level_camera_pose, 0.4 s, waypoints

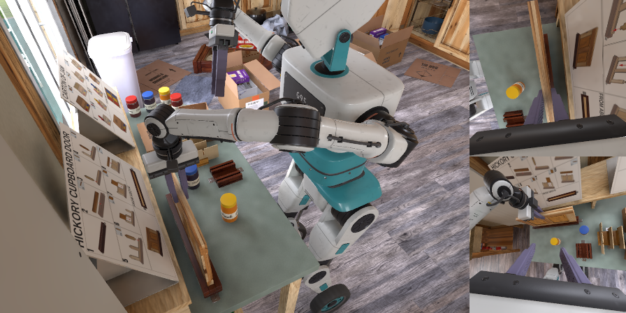R -67 473 761, -11 87 -48, -23 45 86, 64. L -181 684 567, 0 100 -1, -91 -1 -42, 19. Base. Camera 1705, -3 69 72, 100 4 0
R483618440489587452477545586064 L455671392500600499409499458019 B500500500

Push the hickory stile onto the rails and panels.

L455672392500600499409499458044
